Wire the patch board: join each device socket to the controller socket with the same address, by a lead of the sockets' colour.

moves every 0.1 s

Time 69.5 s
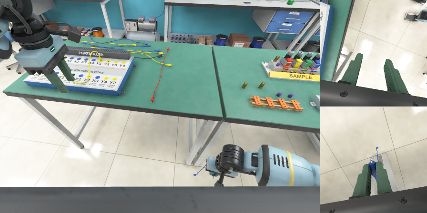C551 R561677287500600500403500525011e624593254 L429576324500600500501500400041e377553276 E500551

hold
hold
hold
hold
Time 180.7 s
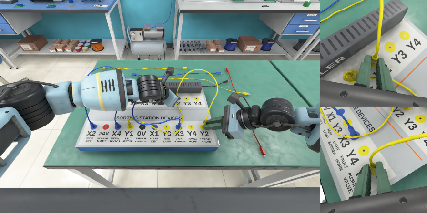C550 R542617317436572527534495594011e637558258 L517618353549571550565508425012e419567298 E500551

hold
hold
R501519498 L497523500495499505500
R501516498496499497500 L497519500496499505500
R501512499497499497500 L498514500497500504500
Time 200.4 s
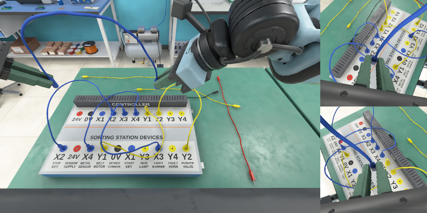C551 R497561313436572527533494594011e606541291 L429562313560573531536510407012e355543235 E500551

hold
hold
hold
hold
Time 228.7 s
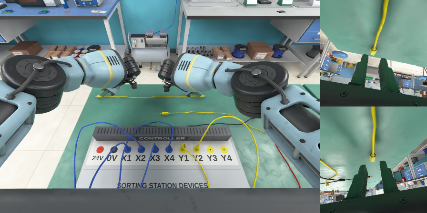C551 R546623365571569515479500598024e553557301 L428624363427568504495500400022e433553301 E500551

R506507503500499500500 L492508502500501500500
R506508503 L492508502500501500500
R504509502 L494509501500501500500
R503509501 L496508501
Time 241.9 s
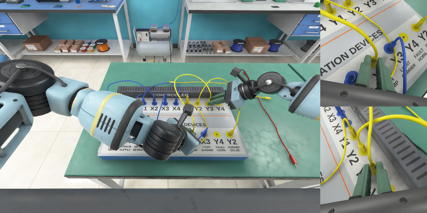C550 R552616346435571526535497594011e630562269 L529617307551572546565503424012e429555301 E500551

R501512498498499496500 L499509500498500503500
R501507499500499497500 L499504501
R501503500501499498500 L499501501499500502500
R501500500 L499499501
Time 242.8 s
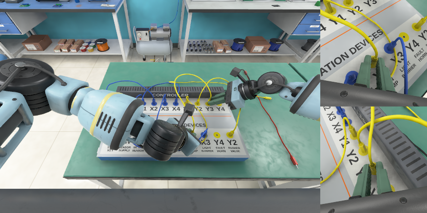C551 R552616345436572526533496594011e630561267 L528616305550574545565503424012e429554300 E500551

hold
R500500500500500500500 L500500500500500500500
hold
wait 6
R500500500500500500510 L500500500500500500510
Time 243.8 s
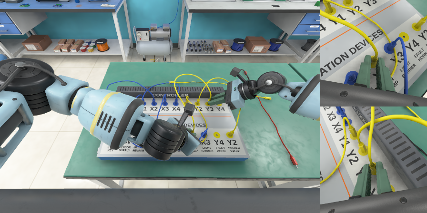C551 R552616345436572526533496594011e630561268 L528617305550574545565503424012e429554300 E500551

hold
hold
hold
hold
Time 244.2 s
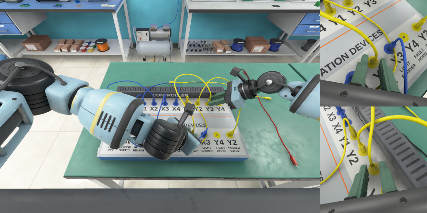C551 R552616345436572526533496594021e630561268 L529616306550574545565503424022e429554300 E500551

R502497499 L498496499
R505491498501500500500 L496490497501500500500
R509480497 L492480494
R513471496 L489471491e490479500
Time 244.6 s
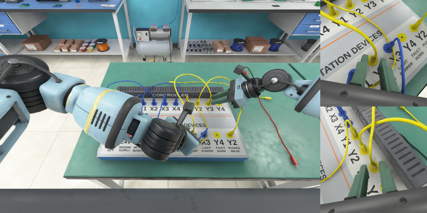C551 R554611345436572527533495594021e631559266 L527612304550574546565503424022e427552300 E500551

R513466495500499498500 L486465493499500502500e488470499
R511464495499498494500 L481464495497500504500e485465496
R507465496499497490500 L476465500494500507500e481460493
R504467497499496486503 L471467506492501511506
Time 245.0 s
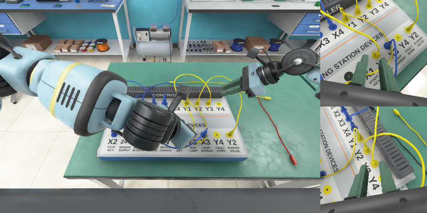C551 R559596343441577525531493595021e633552264 L518597302545578542564504424022e420537299 E500551

R501469497499495484500 L470469509490501513500
R499469498499495483500 L470469510490501513500
R499472498499495483500 L470472509490501514500
R498472499499495483500 L470473510490501514500
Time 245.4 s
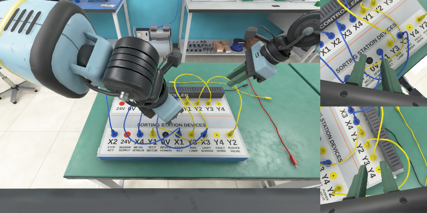C551 R559582342460589521521487597024e629544270 L505583306529591530562505422028e412523293 E500551

R498473499499495483500 L470474510489500514500
R498473499499494483500e482475517 L470474510489500514500
R499474499499495483500 L472474509490501513500
R499475499499496484500 L474475509491501512500
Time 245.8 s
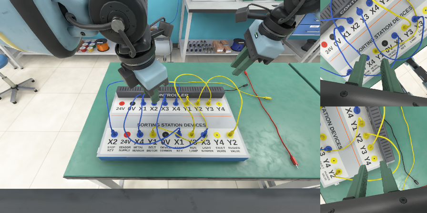C551 R559570341483597517509484598024e621533277 L492571310511598514560505420028e410516290 E500551

R499481500500496488500 L480481507493501509500
R499487500500497492500 L487488504495501506500
R500494500 L493495502498500504500
hold
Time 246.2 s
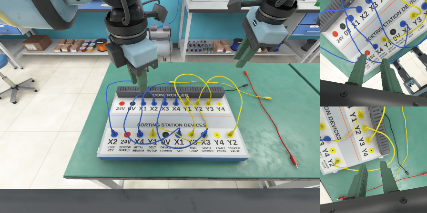C551 R558564341495598517503483599024e617528280 L486565312501600507559505419028e410514289 E500551

R500500500500500500500
hold
hold
L500500500
hold
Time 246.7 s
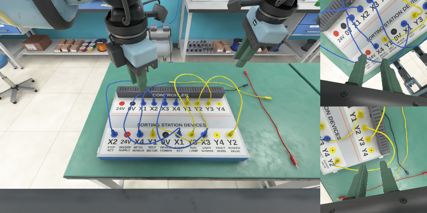C551 R558564341495598517503483599024e617528281 L486565312500600507559505419028e411514289 E500551

B503497500
B507491500
B512486500
B516481500
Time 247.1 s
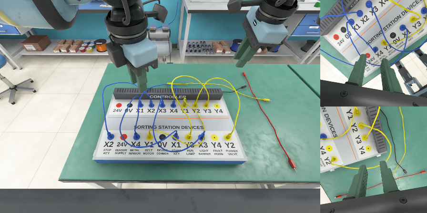C551 R558564341495598517503483599024e616528280 L486565313500600507559505419028e410514289 E500551

B519477500
B523472499
B525469499
B528467500
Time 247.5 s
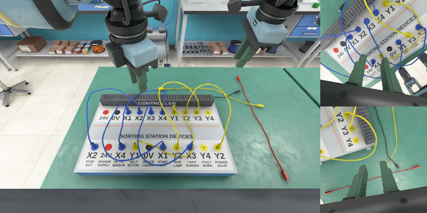C551 R558564341495598517503483599024e615528279 L486565313500600507559505419028e409514288 E500551

B529465500
B530464500
B530464499
B530464499
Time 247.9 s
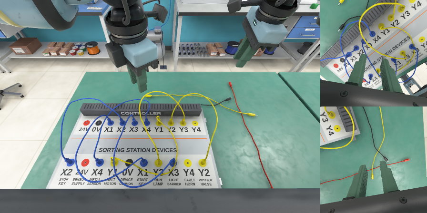C551 R558564341495598517503483599024e614528279 L486565312500600507559505419028e408514287 E500551

B529465500
B527468500
B525470500
B522473499
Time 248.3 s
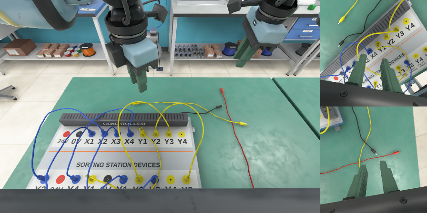C551 R558564341495598517503483599024e615528279 L486565312500600507559505419028e409514288 E500551

R500500499 B519478500
B515482500
B511487500
B506492500
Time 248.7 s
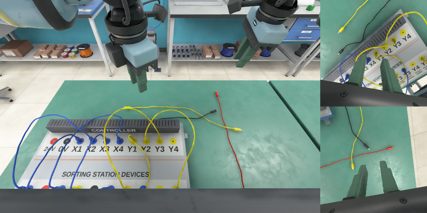C551 R558564341495598517503483599024e616528280 L486565312500600507559505419028e410514289 E500551

hold
hold
hold
hold
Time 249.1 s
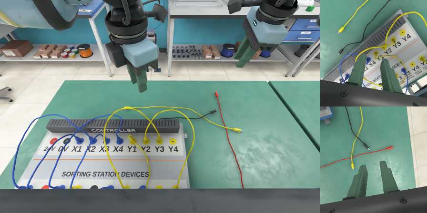C551 R559564341495598517503483599024e617528281 L486565313500600507559505419028e411514290 E500551

hold
hold
hold
Re499495498 L499500500e500496498
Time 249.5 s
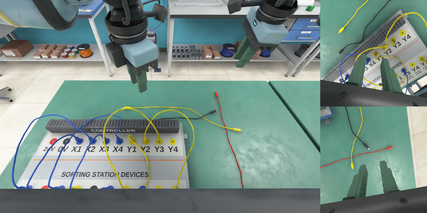C551 R558564341495598517503483599024e617529281 L486565313500600507559505419028e411514289 E500551

R500503500500499498500 L495503502499500502500
R499507500500498495500 L489506505497500504500
R499518499498498490500 L478515508493500508500
R497515500499497486500 L469514513492500510500
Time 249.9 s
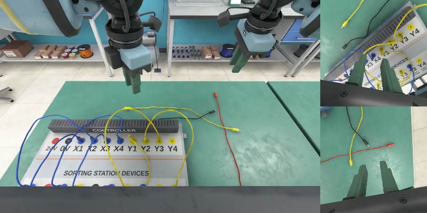C551 R558570342505599516499484599024e614530283 L479571317492600500558505419028e410517291 E500551

R497519500500495483500 L463518514491501512500
R497522499499495483500 L460519515490501514500
R497522499499495482500 L461519515489501514500e503508504
R497523499499495482500 L462520515489500514500e508497502
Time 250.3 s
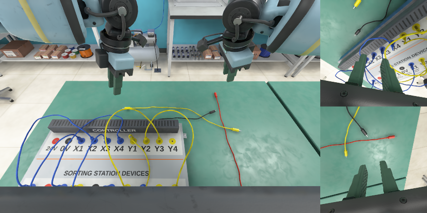C551 R557580341530594517487487598024e606530289 L462579323473595484557503418028e410521292 E500551

R497525499499495482500e477502514 L463522514490500514500e513493502
R498528499499495483500e475498513 L465525514490501514500e514503505
R497531500499495484500e473497512 L469530513491501514500e515515510
R498536500499496485500e474507513 L475536510491501512500e515524512
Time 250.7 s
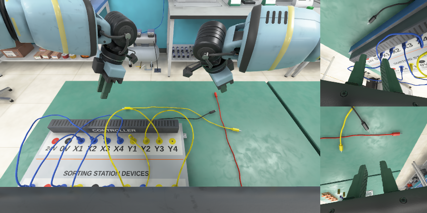C551 R556593341552584518478493597024e596530295 L447591328454584471556502417028e415523295 E500551

R498536501500496487500 L483538507493501510500
R499538500499497489500 L490541505494500509500
R499539499499498491500 L495542503495500508500
R499540499500498492500 L498543501496501506500
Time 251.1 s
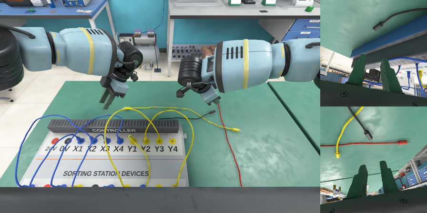C551 R555609341564574520473497596024e586537299 L443609330444574463555500417028e423535299 E500551

R500538500500498493500 L500541500496501505500
R500535500500498494500 L501538500496500505500
R500526500500498496500 L501529500498500504500
R499517500500499497500 L500519500499500503500
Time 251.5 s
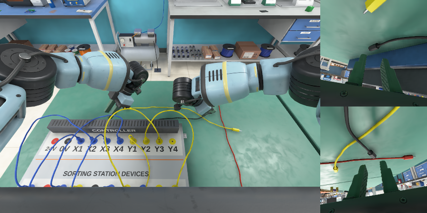C551 R555622341569569522470499595024e579547301 L443624330439569460555500416028e431548301 E500551

R499508500 L500508500
L500503500
hold
L500500500
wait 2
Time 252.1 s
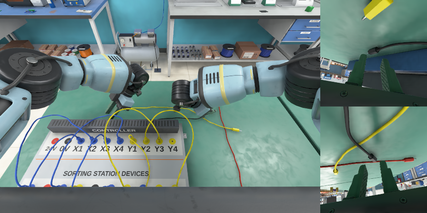C551 R555624341570568522470500595024e578548302 L443625330439568460555500416028e432550301 E500551

R504503500499499500500 L496503497
R507506501 L493507495
R507509501500499500500 L493510495500501499500
R505509501 L495510496
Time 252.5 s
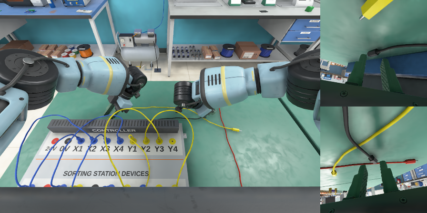C551 R557626342569568522469500595024e579549301 L442627329439568460555500416028e430551301 E500551

R504510501 L496509498500500500500
R503509501 L498508499
R501505500 L499505499
R500501500
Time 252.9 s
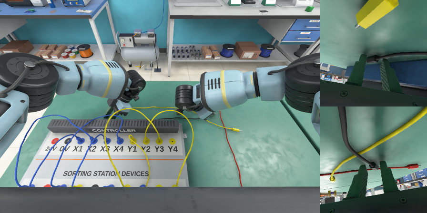C551 R558630342569568522469500595024e580551301 L440631328439568460554500416028e429552301 E500551

L500501500
R500500500500500500476 L500500500500500500473
L500500500
hold
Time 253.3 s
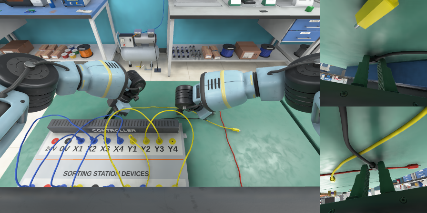C551 R558630342569568523469500595018e580551301 L440631328439568460554500416017e429552301 E500551

hold
hold
hold
hold
R498494499 L503494500
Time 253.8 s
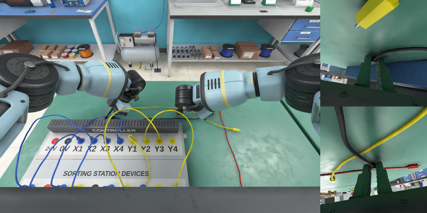C551 R558630342569568523469500595012e580551301 L440631328439568460554500416012e429553301 E500551

R495486498500501501500 L505486500501500498500
R493476497501503505500 L506474501502500494500
R491469495501505510500 L506464501504500490500e479466497
R490463495501507513500 L506456500506500486500
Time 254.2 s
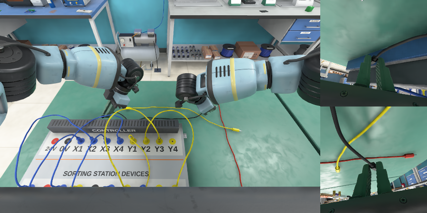C551 R555618340563575520474496597011e583545301 L443618328446576464554498416012e424543300 E500551

R490461494502508514500 L506452500507501484500
R490460494502509515500 L504452500507501483500
R489461495502509516500 L504453500507501482500
R487464494502509516500e516482491 L503457500506501483500
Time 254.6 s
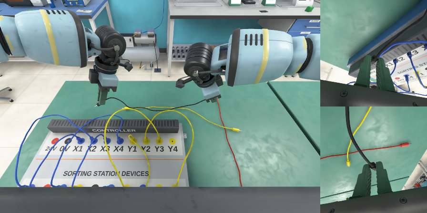C551 R550601338546587515489489599011e592537297 L445597328468591475551494414012e408528294 E500551

R484468493502509516500e513484492 L501463501506500484500
R482474493502509516500 L498472500506500484500
R481479492502509516500 L496478500506501484500
R480480492502509516500 L496479501506501485500
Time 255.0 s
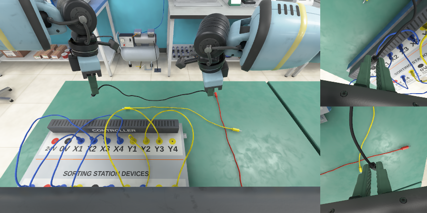C551 R542590334526596513505485599011e598532294 L444585328490598484549491413012e394523285 E500551

R479482492502509516500 L495483500506501486500
R479483492502509517500 L494485501506500486500
R478484492502510517500 L493486501506500486500e475501480
R477485491502510517500 L493487500506501486500
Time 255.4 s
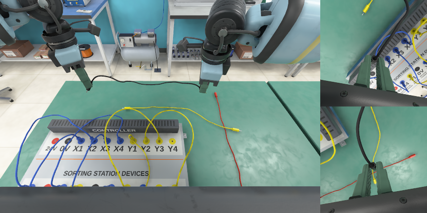C551 R533583330503599514523486596011e602531292 L441579329511599493546489412012e383524277 E500551

R477485492502509516500 L493488500506501486500
R477486492502509516500 L493490500505501486500
R477486492502509516500 L492490501505501487500
R478486492502509517500 L492490500506501487500
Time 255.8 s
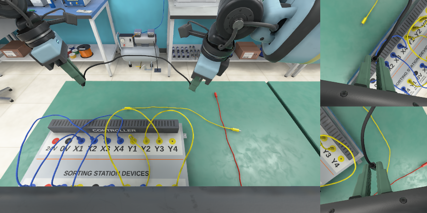C551 R523577327481597518539491591011e605532290 L438574329531595502542488410012e374528269 E500551

R478486492502508517500 L492490500506500487500
R477486492502509517500 L492489500506500486500
R477486492502509516500 L492489500506501486500
R477485492502509516500 L492489500506501486500
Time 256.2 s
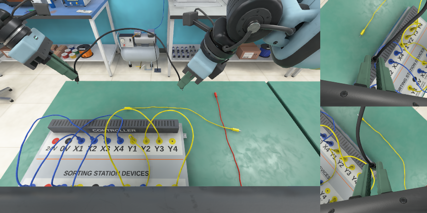C551 R513570323461589524553500585011e608534289 L435569329550586510539488409012e366533260 E500551

R478485492502509516500e505500497 L492489500505501487500
R480486492502508516500 L492490500505501488500
R481486493502507514500 L493490500505500488500
R486490495502506510500 L495493500503500491500
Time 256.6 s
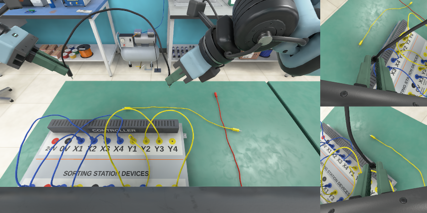C551 R505565320447579532561509579011e609534288 L432565329563576515537488408012e362537252 E500551

R491494497501504507500 L496496500502501495500
L498498500501500497500
R499499500 L500499500500500499500
L501500500
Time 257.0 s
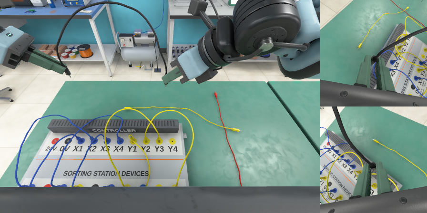C551 R503563319443575534563513577011e610535288 L431564328567572516535488407012e361538251 E500551

hold
hold
hold
hold
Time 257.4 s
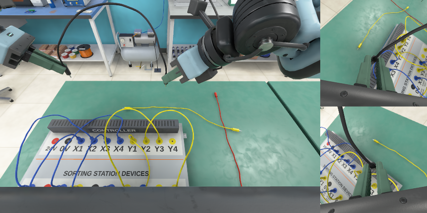C551 R503563319444575534563512577011e609535288 L431564328567572516535488407012e361538251 E500551

L500501499
hold
hold
hold
B497502500
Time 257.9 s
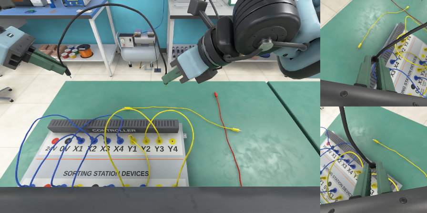C551 R503563319444575534563512577011e609535288 L431564328567572516535488407012e361538251 E500551

B488506500
B475512500
B463519500
R498498495 B454524501
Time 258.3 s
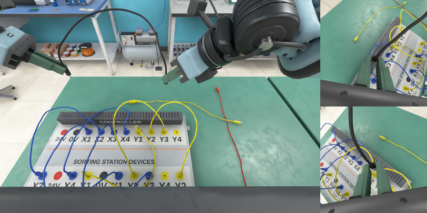C551 R503563319443575534563513577011e610535290 L431564328567573516535488407012e362538253 E500551

B449526501
B446527501
B447527500
B452524500
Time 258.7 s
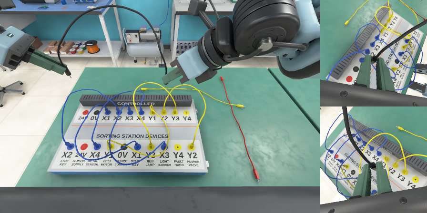C551 R503563319444575534563512577011e611535291 L431564328567572516535488407012e362538254 E500551

B461520500
B471515500
B484508500
hold
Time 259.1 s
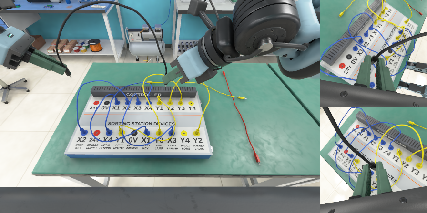C550 R503563319444575534563512577011e610535289 L431564328567572516535488407012e361538252 E500551

hold
hold
hold
hold
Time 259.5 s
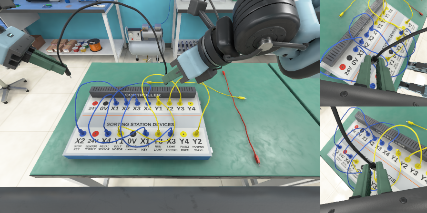C551 R503563319444575534563512577011e609535288 L431564328567572516535488407012e361538251 E500551

hold
hold
hold
hold
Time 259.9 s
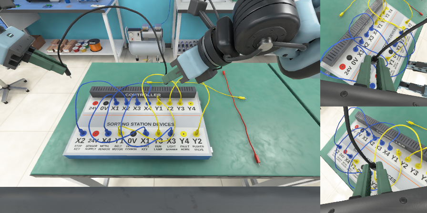C551 R503563319444575534563512577011e609535288 L431564328567572516535488407012e361538250 E500551

hold
hold
hold
hold
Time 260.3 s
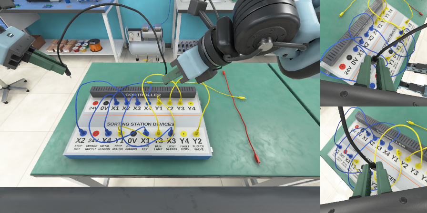C551 R503563319444575534563512577011e609535288 L431564328567572516535488407012e361538251 E500551

hold
hold
R494501498 L500503501
R487502495 L501507503
